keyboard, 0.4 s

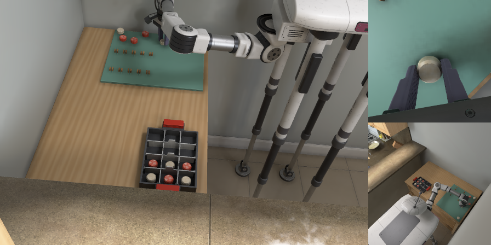R -12 1105 1536, 0 100 0, -67 0 74, 31. Base. Camera 1140, 6 74 68, 100 -8 0

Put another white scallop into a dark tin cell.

> d2 r40 s14 x1
